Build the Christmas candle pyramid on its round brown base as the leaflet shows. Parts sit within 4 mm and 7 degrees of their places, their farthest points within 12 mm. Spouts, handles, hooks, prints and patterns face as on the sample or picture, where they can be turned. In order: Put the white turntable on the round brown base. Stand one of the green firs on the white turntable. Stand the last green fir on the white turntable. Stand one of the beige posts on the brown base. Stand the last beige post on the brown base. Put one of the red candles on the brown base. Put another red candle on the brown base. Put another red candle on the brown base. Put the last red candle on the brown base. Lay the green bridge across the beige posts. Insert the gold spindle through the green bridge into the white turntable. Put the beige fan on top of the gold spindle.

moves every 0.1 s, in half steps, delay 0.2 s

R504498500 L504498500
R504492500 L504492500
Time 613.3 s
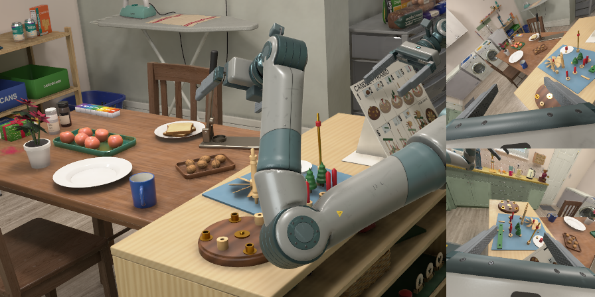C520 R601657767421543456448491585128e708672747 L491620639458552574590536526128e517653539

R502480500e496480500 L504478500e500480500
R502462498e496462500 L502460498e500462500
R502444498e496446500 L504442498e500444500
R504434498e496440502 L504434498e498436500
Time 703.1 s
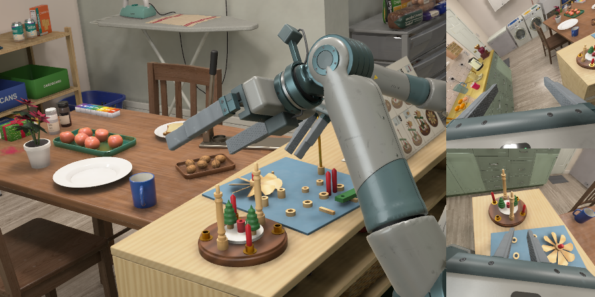C520 R534682712437571468455500589036e659662742 L481601521425552540562536570128e556634450

R603536574500496500500
R598538570500496500500
R592542565500496500500
R579540556
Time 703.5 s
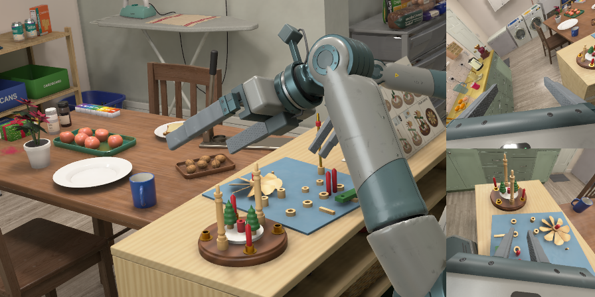C520 R552688725437571467452500588036e680656743 L481601521425552540562536570128e556634450

R564538543500498498500
R543528529500498498500
R527518516
R513508507
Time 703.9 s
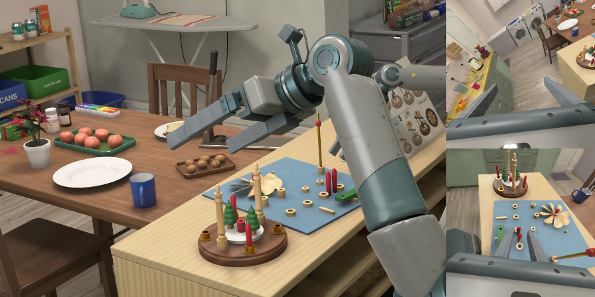C520 R565695734438571465451500587036e691652743 L481601521425552540562536570128e556634450

hold
hold
hold
hold
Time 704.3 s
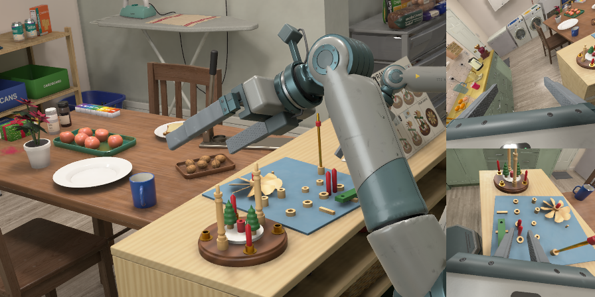C520 R567697735439571465450500587036e692651743 L481601521425552540562536570128e556634450

hold
R502500498
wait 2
R496504496
R489512493
R479524486
R470534482
R468536481
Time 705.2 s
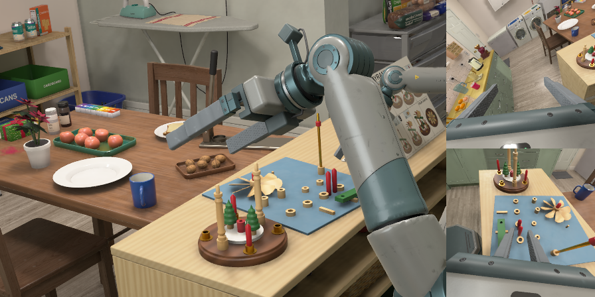C520 R566698735439571465450500587036e691652743 L481601521425552540562536570128e556634450

R468534481500500502500
R477526486
R485520489
R494510495
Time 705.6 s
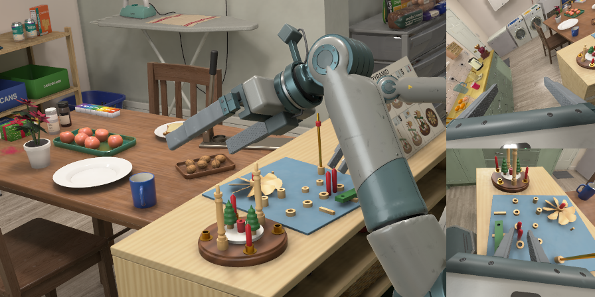C520 R560705731439571465450500587036e685660741 L481601521425552540562536570128e556634450

hold
hold
hold
R502498500500500500464
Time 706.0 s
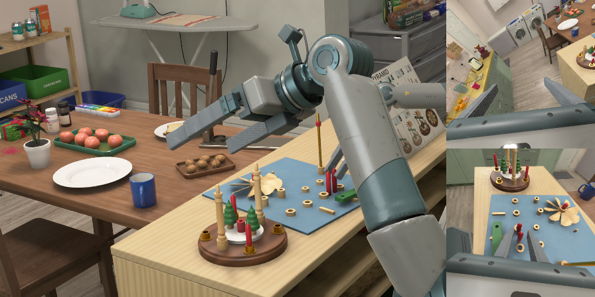C520 R558707731438570465450500587036e684661740 L481601521425552540562536570128e556634450

hold
hold
hold
R502494498
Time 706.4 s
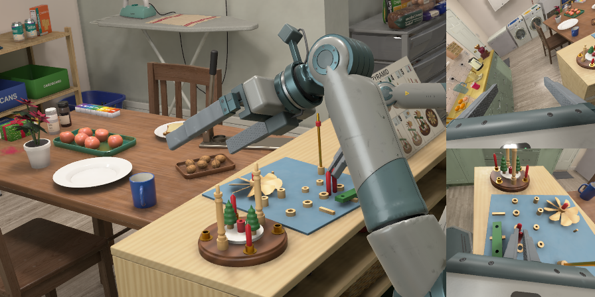C520 R558707731438571465450500587012e684661740 L481601521425552540562536570128e556634450

R502488500
R502474500
R502456500
R502438498
R502422500
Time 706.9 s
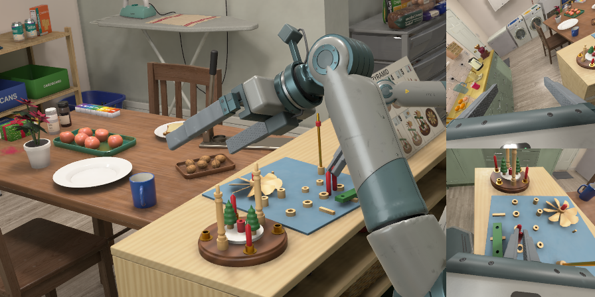C520 R558704731438571465450500587012e684659741 L481601521425552540562536570128e556634450

R498412496500498500500
R493408493
R478412482500496500500
R461416469500492500500
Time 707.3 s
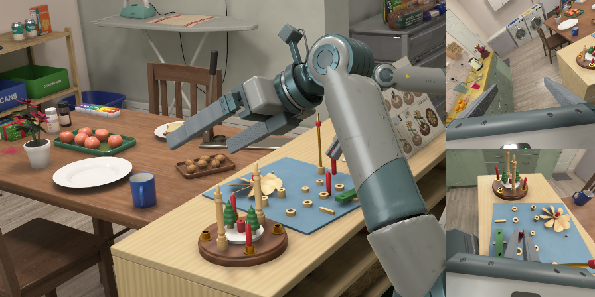C520 R558689730439571465450500587012e683654744 L481601521424552540562536570128e556634450

R440426455500490500500
R423438442500486500500
R412448431498484500500
R405454426500484502500
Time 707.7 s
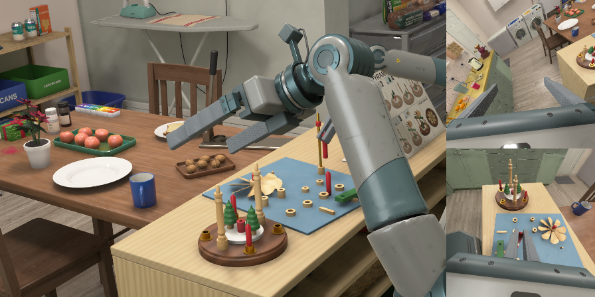C520 R549676723441571462445500584012e669654746 L481601521424552540562536570128e556634450

R401458422500484502500
R401460422500484502500
R401462422500482500500
R401462424500484500500
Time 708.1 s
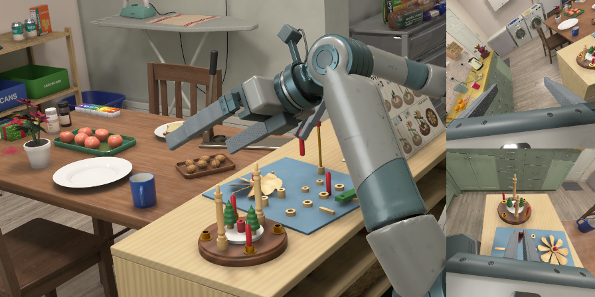C520 R531669710445571455437500578012e646656743 L481601521425552540562536570128e556634450

R401462424500484502500
R401464424500484502500
R401470424500484502500
R401480424500484502500e377480440
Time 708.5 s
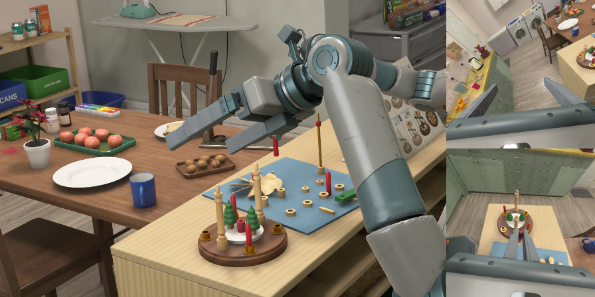C520 R513663697450571450429500571012e623653737 L481601521425552540562536570128e556634450

R403500426500484500500
R405520426500484500500
R408540429502484502500
R412556433502486502500
